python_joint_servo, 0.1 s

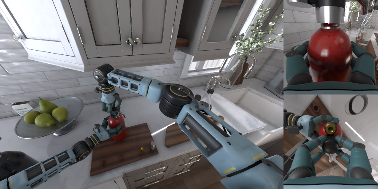R joints 94 -3 -83 51 -92 98 -88, 545 34 272, 0 0 -100, 79 -61 0, 19, tips 20 -17 129, 19 18 130, -19 18 130, -19 -18 130. L joints 49 46 -86 93 -128 -24 -84, 545 31 163, 57 -82 0, -82 -57 0, 88, tips 18 50 132, 19 -54 132, -19 -58 131, -19 53 132. Torso joints 860. Base. Camera 140 -21 661, 77 -21 -60, -26 -97 0
right.servo_j([1.634, -0.048, -1.447, 0.894, -1.599, 1.703, -1.539])
right.gripper.move(0.019)
right.move_thumb(0.020, -0.017, 0.129)
right.move_index(0.019, 0.018, 0.130)
right.move_middle(-0.019, 0.018, 0.130)
right.move_ring(-0.019, -0.018, 0.130)
left.servo_j([0.853, 0.800, -1.499, 1.621, -2.232, -0.412, -1.467])
left.gripper.move(0.088)
left.move_thumb(0.018, 0.050, 0.132)
left.move_index(0.019, -0.054, 0.132)
left.move_middle(-0.019, -0.058, 0.131)
left.move_ring(-0.019, 0.053, 0.132)
torso.move(0.860)
base.move(0.000, 0.000, 0.000)

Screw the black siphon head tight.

right.servo_j([1.634, -0.049, -1.446, 0.891, -1.599, 1.705, -0.877])
right.gripper.move(0.005)
right.move_thumb(0.019, 0.010, 0.115)
right.move_index(0.019, -0.024, 0.101)
right.move_middle(-0.019, -0.023, 0.101)
right.move_ring(-0.019, 0.024, 0.102)
left.servo_j([0.850, 0.800, -1.497, 1.620, -2.231, -0.411, -1.472])
left.gripper.move(0.074)
left.move_thumb(0.019, 0.019, 0.130)
left.move_index(0.020, -0.008, 0.127)
left.move_middle(-0.018, -0.017, 0.131)
left.move_ring(-0.018, 0.011, 0.129)
